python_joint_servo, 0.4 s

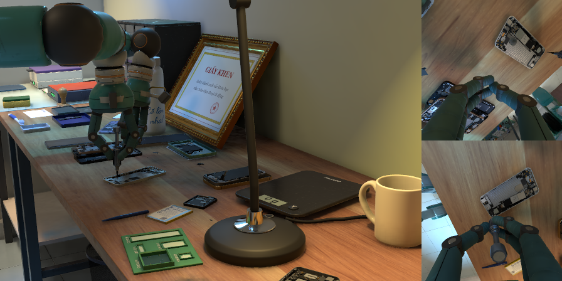R joints 106 57 -76 102 90 -85 82, 506 -120 74, 0 0 -100, 98 -22 0, 4, tips 0 -11 145, 12 9 146, -12 11 145. L joints 108 27 -70 47 -81 95 -95, 581 20 57, -28 -12 -95, -70 -65 29, 0, tips 0 4 144, 12 -4 146, -12 -5 146. Torso joints 382. Base. Camera 172 -1256 391, 43 87 -25, 90 -45 -2
right.servo_j([1.858, 0.988, -1.331, 1.782, 1.576, -1.483, 1.430])
right.gripper.move(0.004)
right.move_thumb(0.000, -0.011, 0.145)
right.move_index(0.012, 0.009, 0.146)
right.move_middle(-0.012, 0.011, 0.145)
left.servo_j([1.882, 0.469, -1.221, 0.816, -1.407, 1.657, -1.653])
left.gripper.move(0.000)
left.move_thumb(0.000, 0.004, 0.144)
left.move_index(0.012, -0.004, 0.146)
left.move_middle(-0.012, -0.005, 0.146)
torso.move(0.382)
base.move(0.000, 0.000, 0.000)

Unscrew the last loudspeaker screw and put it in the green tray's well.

right.servo_j([1.863, 0.989, -1.334, 1.775, 1.577, -1.484, 2.285])
right.gripper.move(0.000)
right.move_thumb(0.000, 0.009, 0.134)
right.move_index(0.012, -0.004, 0.140)
right.move_middle(-0.012, -0.008, 0.136)
left.servo_j([1.883, 0.469, -1.221, 0.817, -1.407, 1.657, -1.653])
left.move_thumb(0.000, 0.003, 0.144)
left.move_index(0.012, -0.002, 0.146)
left.move_middle(-0.012, -0.004, 0.145)
